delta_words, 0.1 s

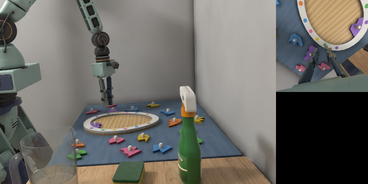R -158 303 1230, 3 100 -3, -48 -1 -88, 25. Base. Camera 373, -1 21 98, 100 6 0

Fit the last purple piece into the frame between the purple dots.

R right 9 down 1 away 40 tipaway 1 ccw 25 tipleft 2 B500500500
